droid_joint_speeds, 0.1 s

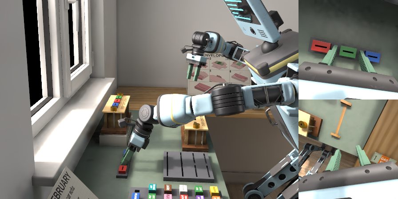R joints 124 76 -72 125 -80 95 15, 425 -337 222, 17 12 -98, 57 -82 0, 44. L joints 123 34 -114 72 -102 49 48, 712 264 26, 46 0 -89, 0 -100 0, 58. Torso joints 345. Base. Camera 572 1526 634, 4 -96 -28, -100 -5 2

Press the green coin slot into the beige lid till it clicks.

[0.00, 0.00, 0.00, 0.00, 0.00, 0.00, 0.00, 0.60, 0.00, 0.00, 0.00, 0.01, -0.01, 0.00, 0.02, 0.83, 0.000, 0.000, 0.000, 0.00]
